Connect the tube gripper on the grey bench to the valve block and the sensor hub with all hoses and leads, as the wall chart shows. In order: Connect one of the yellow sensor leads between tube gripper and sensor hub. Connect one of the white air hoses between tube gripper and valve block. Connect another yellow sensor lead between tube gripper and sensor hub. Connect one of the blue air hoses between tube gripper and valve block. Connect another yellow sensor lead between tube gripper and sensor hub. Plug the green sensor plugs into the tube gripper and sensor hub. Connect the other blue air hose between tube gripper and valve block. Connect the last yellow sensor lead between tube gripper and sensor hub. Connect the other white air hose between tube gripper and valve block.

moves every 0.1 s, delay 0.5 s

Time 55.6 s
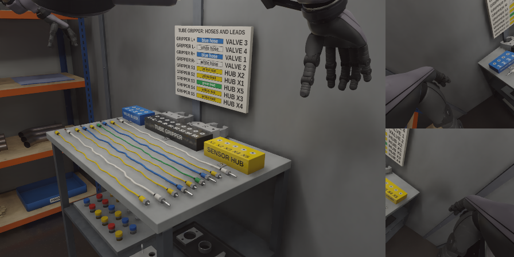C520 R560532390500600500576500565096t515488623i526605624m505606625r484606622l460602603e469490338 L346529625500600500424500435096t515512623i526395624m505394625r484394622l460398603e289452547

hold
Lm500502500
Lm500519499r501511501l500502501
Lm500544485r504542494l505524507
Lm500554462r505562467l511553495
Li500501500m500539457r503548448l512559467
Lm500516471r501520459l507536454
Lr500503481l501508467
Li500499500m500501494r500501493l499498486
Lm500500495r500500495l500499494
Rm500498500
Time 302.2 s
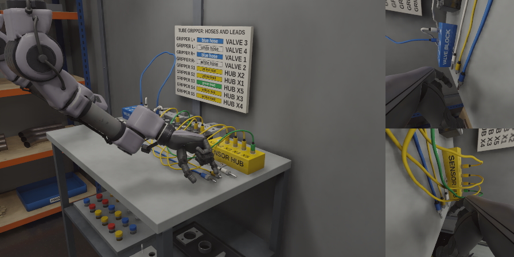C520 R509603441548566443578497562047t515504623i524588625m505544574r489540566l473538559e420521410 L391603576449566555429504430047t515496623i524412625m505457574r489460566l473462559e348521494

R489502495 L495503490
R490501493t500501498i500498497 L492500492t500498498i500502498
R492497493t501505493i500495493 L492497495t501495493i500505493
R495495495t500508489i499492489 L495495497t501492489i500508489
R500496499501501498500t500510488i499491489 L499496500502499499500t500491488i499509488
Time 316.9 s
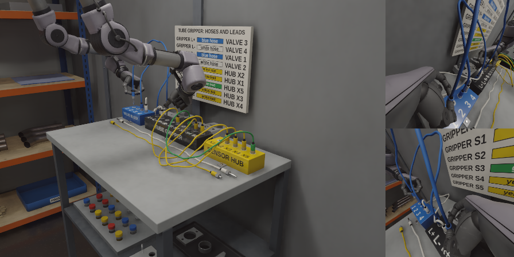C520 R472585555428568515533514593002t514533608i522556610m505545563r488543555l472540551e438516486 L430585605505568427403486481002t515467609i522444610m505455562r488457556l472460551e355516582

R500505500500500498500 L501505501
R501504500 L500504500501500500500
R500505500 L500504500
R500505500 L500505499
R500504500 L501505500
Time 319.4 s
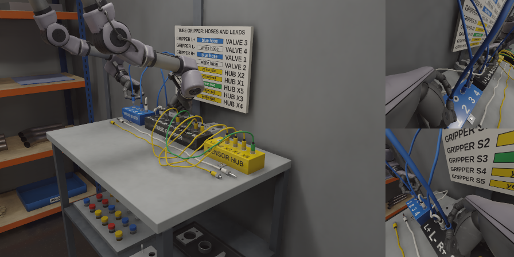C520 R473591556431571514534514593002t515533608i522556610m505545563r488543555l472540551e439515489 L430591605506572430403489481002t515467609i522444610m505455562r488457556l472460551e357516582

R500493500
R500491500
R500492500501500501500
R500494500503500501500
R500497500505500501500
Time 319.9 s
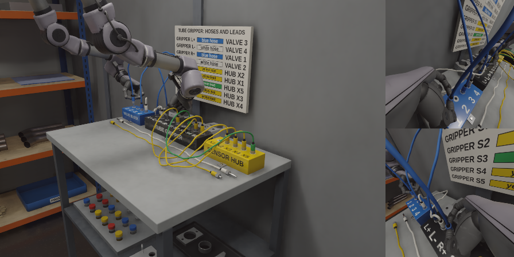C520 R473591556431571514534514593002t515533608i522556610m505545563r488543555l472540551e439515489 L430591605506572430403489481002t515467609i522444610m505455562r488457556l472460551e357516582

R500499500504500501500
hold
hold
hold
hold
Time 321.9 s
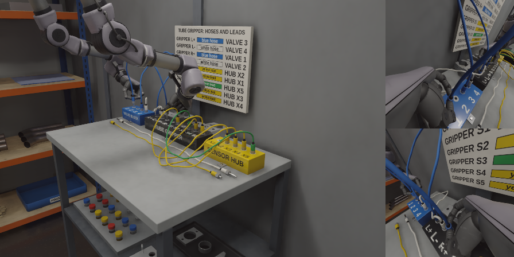C520 R472590555430570514533515593002t514534608i522556610m505545563r488543555l472540551e439516488 L430591605505572430403489481002t514467608i522445610m505455562r488457556l472460551e357516582

hold
Rt502508497i499492495
Rt502509497i499490495
Rt502510496i499490494
Rt502511495i499489493
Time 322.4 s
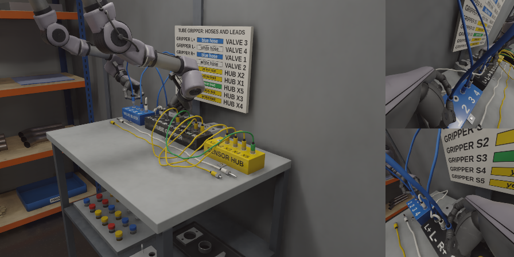C520 R473591555430570514533514593002t514533608i522556610m505545563r488543555l472540551e440515489 L430591605505572430403489481002t514467608i522445610m505455562r488457556l472460551e357516582

Rt503512495i499488493
R499500500499500497500
R499500501498500493500t503511495i499489493
R499499501498500490500t503510496i499490494
R500499500498500489500
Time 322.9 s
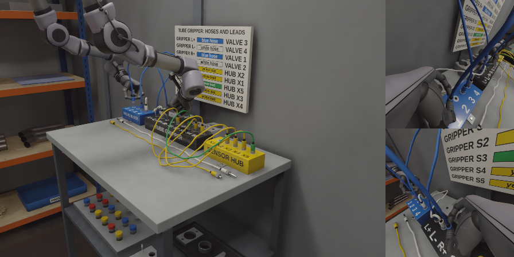C520 R473591555430570514533515593002t514534608i522556610m505545563r488543555l472540551e440515489 L430591605505572430403489481002t514467608i522445610m505455562r488457556l472460551e357516582

R500500500498500492500i499491494
Rt502506498i499493496 Lt502494498
Rt502504499i500495497m500500501
Rt502505498r500499501l500500501
Rt502504498m500500502r500499502
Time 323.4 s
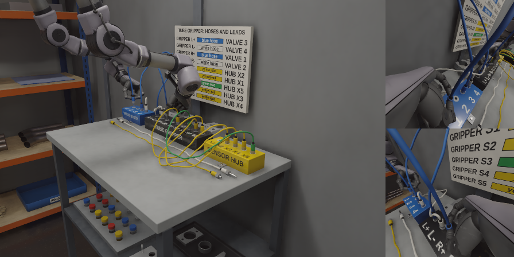C520 R473591555439578512535513593002t514533608i522556611m505545563r488543555l472540551e434517487 L430591605505572430403489481002t514467608i522445610m505455562r488457556l472460551e357516582

R500500500l500499502
hold
Ri500496498m500499501r500500501
hold
hold
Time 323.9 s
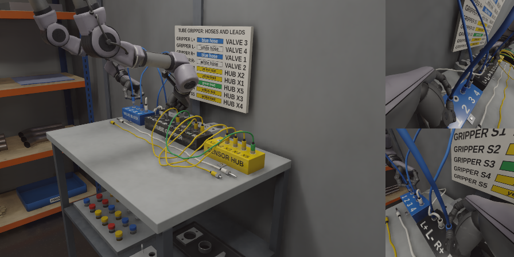C520 R473591555443581511536513593002t514533608i522556610m505545563r488543556l472540551e431518487 L430591605505572430403489481002t514467608i522445610m505455562r488457556l472460551e357516582

hold
Rt501506498i499494497m500500501r500499501l500500501 Lt502492497i499508495m500500501
R500502500t502511496i499490494 L500503500t503488494i499512492
R500505500t503515493i499486491m500501500r500500499l500500499 L500505500t503486493i499514491
R500507499t503517492i499484490m500501498l500501498 L500506500t503484493i499515490
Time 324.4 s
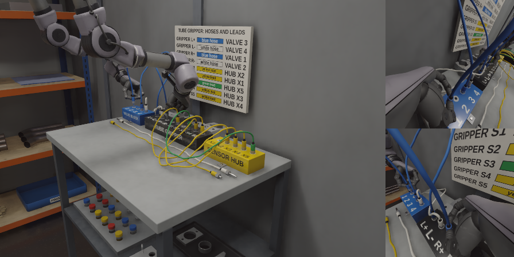C520 R473591555443581511536513593002t514533608i522556610m505544565r488542558l473539553e431518487 L430591605505572430403489481002t514467608i522445610m505455562r488457556l472460551e357516582

R499508499t504520490i499482487r500501498 L499507500t504481491i499518487
R498508499t504523488i498480485m500500498 L499508499t504478489i498520485
R498507499t505525485i498477482r500501499l500500499 L500507500t505476486i498522482
R498508499t506528483i498475479m500500499 L499508499t505473484i498524479
R498509499t507530481i498473477r500500499 L498509499t506471482i498526477
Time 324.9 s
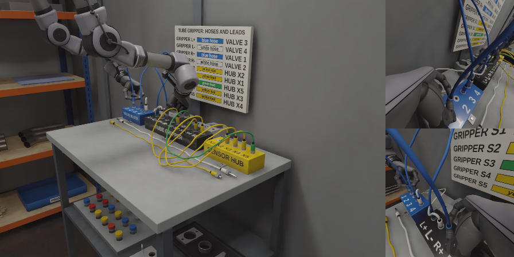C520 R473592556443581511536512593002t514533608i522555610m505544566r488542558l473539553e432518487 L430591605506571430403489481002t515467608i522444610m505455563r488457556l472460551e357516583

R497510498 L498509498t506471481
R496511498 L497510498i498526478
R496512498 L497511498
R495512498 L498510498
R495510498 L498509498
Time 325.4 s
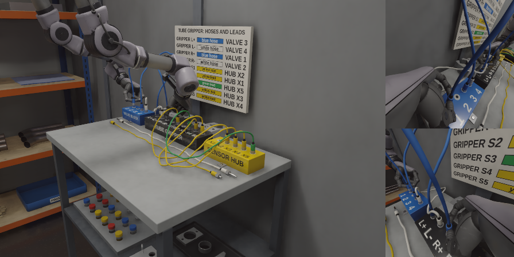C520 R473594556443581511536512593002t513533608i522555610m505545563r488543556l472540551e433517488 L430594605506571430403489481002t514467608i522445610m505455563r488457556l472460551e359515584

R495510498 L498508498
L497508498
hold
hold
R495506498 L497505498
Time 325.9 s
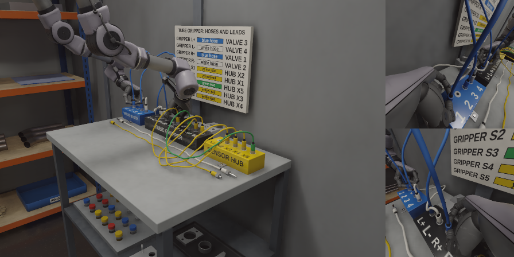C520 R473597555443581511536512593002t513534608i522556610m505545563r488543556l472540551e434517489 L430597605506572430403489481001t514466607i522444610m505455563r488457556l472460551e361514585

R496504499t506526484i498476481 L498504499t505475486i498523481m500500499
R496503499t506523487i498478484 L498502499t505478489i498521484
R497501499t506521488i499480485 L498500500t505480490i499519486
R497500499t505520490i498481487 L499498500t504481491i498518487
R497499500t505519490i498482487 L499497500t504483492i499517488
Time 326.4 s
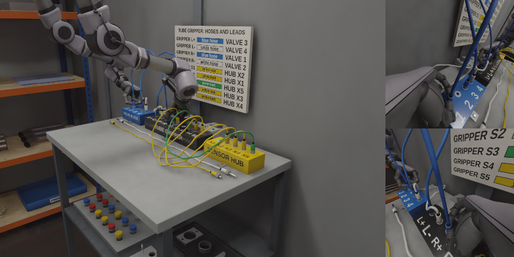C520 R473597555443582511536512593002t513534608i522556610m505545563r488543556l472540551e434517489 L430597605506572430403489481002t514466607i522444610m505455563r488457556l472460551e361514586

R498498500t505518490i499483488 L500497501t504485493i499515490
R498499500t506517491 Lt505485492i499516488
Rt506516491i499483488
Li499516489
Ri499484489
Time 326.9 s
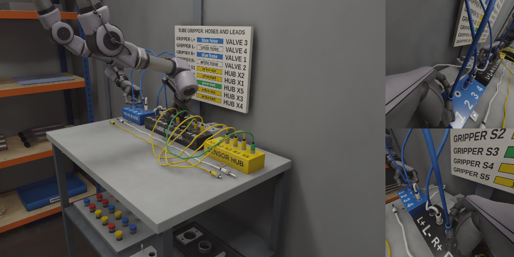C520 R473597555443581511536513593001t513534609i522556610m505545563r488543556l472540551e434517489 L430597605505572430403488481001t513466608i522444610m505455562r488457556l472460551e360514585

R500500500 L500500500
hold
hold
hold
hold
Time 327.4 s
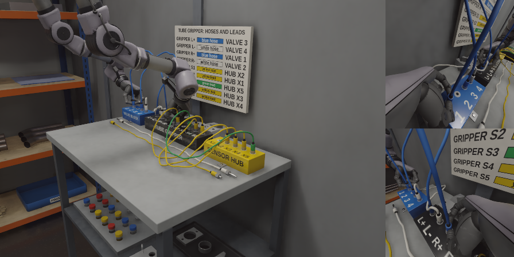C520 R473597555443581511536513593001t512534609i522556611m505545563r488543556l472540551e434517489 L430596605505572430403488481001t512466608i522444611m505455562r488457556l472460551e360514585

hold
hold
hold
Rt506515492 Lt506486493i499515490
R500500500t503507497i500492496 Lt503493497i500507496
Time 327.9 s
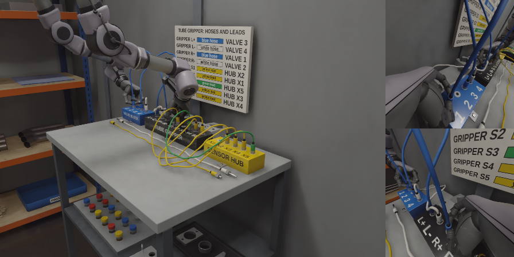C520 R473597555443581511536513593001t512534609i522556611m505545563r488543556l472540551e434517489 L430596605505572430403489481001t513466608i522444611m505455562r488457556l472460551e360514585

Rt500499500i500499500 Lt499500500i500501500
Ri500501500 Lt500501500i500499500
Rt500499500 Lt500501500
Rt500499500i500501500 Li500499499
Rt500498500i500502500 Lt500501500i500499500
Rt501495499i501506499m500500501r500500501l500500501 Lt501506500i501494500m500500501r500500501l500500501
Rt502493500i501509499m500499505r500499505l500499504 Lt502510500i501490499m500501506r500502505l500501504
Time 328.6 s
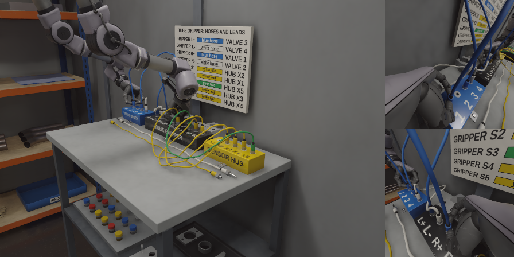C520 R473597555443581511536513593003t512533609i522556611m505545563r488543556l472540551e434517489 L430596605506572430403489481002t512467608i522444611m505455562r488457556l472460551e360514585

Ri501508499m500498507l501498505 Lt503507500i501492499m500501508r500503506l500501504
Rt502498500i500504500m500499507r500499505l501498506 Lt502502500i500497499m500502508r500502506l500501505
Rm500500506r500499505 Lt501498500m500500506r500501505l500501504
Rt501501500r500499505l500500503 Ll500501503
R503491499r500499503 L500491504r500500502l500501502
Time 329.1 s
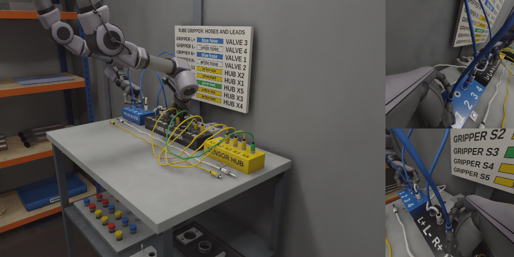C520 R473597555443581511536513593009t513529608i522561610m505545564r488543556l472540552e434517489 L430596605505572430403489481009t513471608i522439611m505455563r488457557l472460552e360514585

R507478498m500500501 L499478509m500500501
R510470496 L498469513
R512467494 L496466514
R514463489501501501500 L490463516501498501500
R514460480501503502500 L482460517502496502500
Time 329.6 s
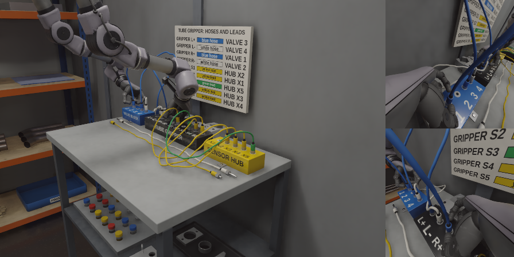C520 R473597555443581511536513593014t515526608i523567610m505543574r489541565l473538559e434517489 L430596605505571430403489481014t515474608i523433610m505456573r489460565l473462558e360514585

R513459472500504503500 L475459517503495502500
R511460469500505503500t500499500 L472460516504495502500t500501500i500499500
R507463466499507500500t500496500i500504500 L467463512506494503500t500504500i500496500
R500467460498508497500t501493500i501507500 L460467507509492503500t500508501i501492500
R490478459497509493500t500490501i501510500 L457478498511491504500t500510501i501490500
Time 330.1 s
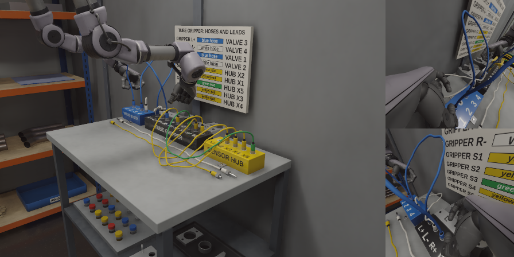C520 R480578551443581512537512592014t515526609i523567610m505543574r489540566l473538559e433518482 L427578613506573432403488478014t515474608i523434610m505457574r489460566l473462559e351517583

R483489463495509490500t500492501i501508501 L459489490513491504500t500508501i500492501
R478497466494509488500 L461497485515491504500
R475502467494509486500 L462502483516491504500
R473505467494508485500 L462505481516491504500
R473506468494508484500 L462505481516492504500
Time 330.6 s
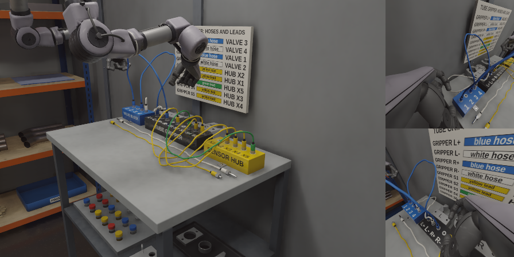C520 R483558532447583517549513586022t515521609i523572610m505543574r489540566l473538559e434517457 L408558619510582444408487464023t515480609i523427610m505457574r489460566l473462559e326517582

R474506468493509484500 L462505481516492505500
R475505470493509485500 L463506482516491505500
R482504477495506489500 L474504487512493503500
R490503489 L487502493506497502500
R499501499499501498500 L499501500
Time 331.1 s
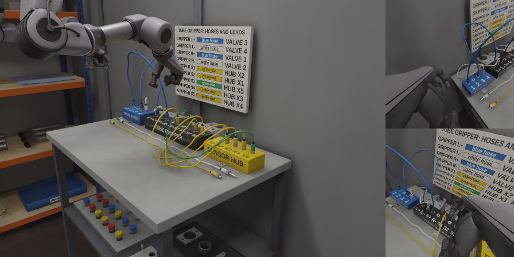C520 R471558514473595515565507576031t515515610i524579611m505543574r489540566l473538559e412512435 L387558612511595472416493446031t515486609i524421611m505457574r489460566l473462559e301513563

hold
hold
hold
B495500500
B482500500
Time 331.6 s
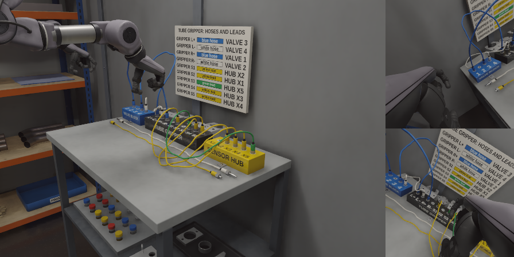C520 R463560502493599509574500568031t515515610i524579611m505543574r489540566l473538559e385506432 L374559606507599492423501436032t515486609i524421611m505457574r489460566l473462559e293506539

B467500500
B459500500
B462500500
B475500500
B491498500
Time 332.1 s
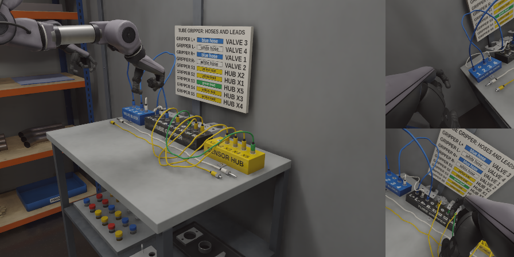C520 R462560502493599508574499567031t515515610i524579611m505543574r489540566l473538559e384506432 L373560605507599492423501436032t515486609i524421611m505457574r489460566l473462559e293506538

B500490500
B500477500
B496464500
B494454500
B493446501
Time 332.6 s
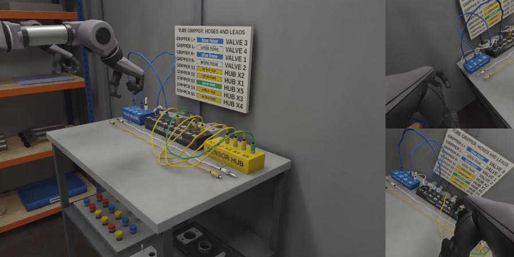C520 R448560489493599508574500567031t515515610i524579611m505543574r489540566l473538559e370506421 L359560593507599492423500436032t515486609i524421611m505457574r489460566l473462559e280506526

B492441501
B492439501
B492442501
B493447501
B494455500
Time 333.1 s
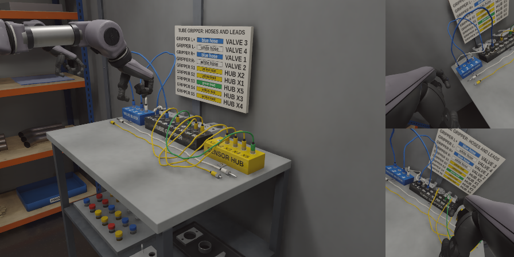C520 R459560476493599508574500567031t515515610i524579611m505543574r489540566l473538559e379506409 L370560579507599492423500436032t515486609i524421611m505457574r489460566l473462559e288506514

B495467500
B497479500
hold
hold
hold
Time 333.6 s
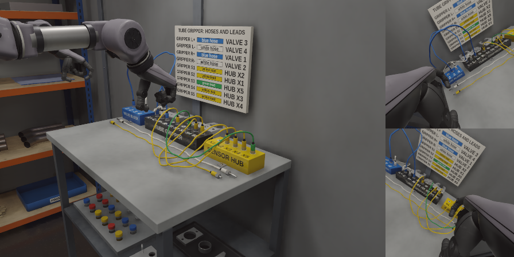C520 R477560449493599508574500568031t515515610i524579611m505543574r489540566l473538559e397506382 L387560552507599492423500436032t515486609i524421611m505457574r489460566l473462559e306506487

hold
hold
hold
R505507494494501495500t500498502i500502502 L496508505506499505500t500502502i500499502
R510515488489502490500t500495507i500505507 L491515510512498510500t500504506i500495507
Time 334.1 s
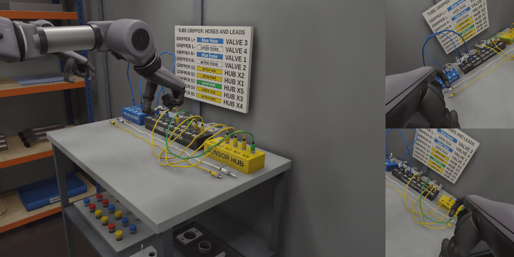C520 R480560443493599508574500568031t515515610i524579611m505543574r489540566l473538559e402506373 L391560547507599492423500436032t515486609i524421611m505457574r489460566l473462559e311506478

R511517487487502488500t500492511i500505510 L490517512513498511500t500508511i500495510
R511518487486502488500t500493510i500507510 L490518512513498512500t500507511i500493510
R510519489486502488500 L491518511514498512500
R509518489486502488500 L493518508514498512500
R507518491486502488500t500499501 L494518507514498512500t500501501
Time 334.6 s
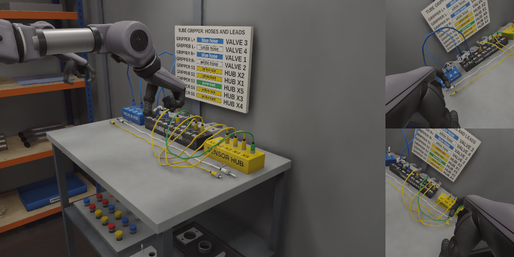C520 R482562441498600502574500567034t515513611i524580613m505543574r489540566l473538559e401507375 L390562548502600498424500435033t515487611i524420612m505457574r489460566l473462559e313507477

R506518493486502488500 L495519506514498512500
R504518495487502488500 L496519504514498512500
R504519496487502488500 L498519503514499512500
R503519496487501488500 L499519502514499511500
R502519497487501488500 L499519502514498511500
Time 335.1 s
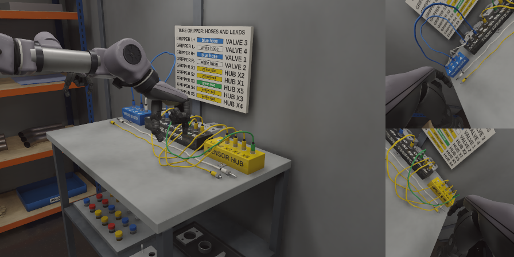C520 R489572433520595477577500564046t515505623i524589624m505543574r489540566l473538559e395509386 L384572555480595522426500432045t515495623i524412624m505457574r489460566l473462559e324510468

R503519497487501488500 L498519502513499511500
R503518498488501489500 L499518502512499510500
R502511499492501493500 L500511501508499506500
L500502501503500502500
hold
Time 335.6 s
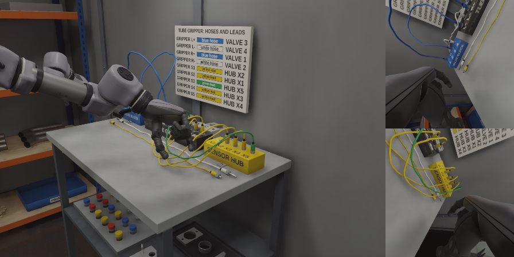C520 R492582430538580453579498562047t515504623i524588624m505543574r489540566l473538559e395511393 L381582558459580544428502430046t515496623i524412624m505457574r489460566l473462559e331512467

hold
hold
hold
hold
L500500501
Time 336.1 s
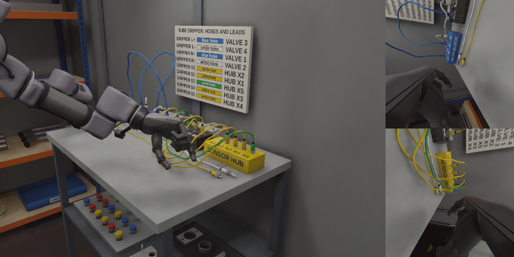C520 R493587429547566442580497560047t515504623i524588624m505543574r489540566l473538559e399514396 L381587559449566554429503429046t515496623i524412624m505457574r489460566l473462559e335514471

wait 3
R516516501 L504517514
R532532503 L509532528
R543530513 L521529537
R541521521 L528521535
R537513528501500500500 L533514531
R532509531 L535510527
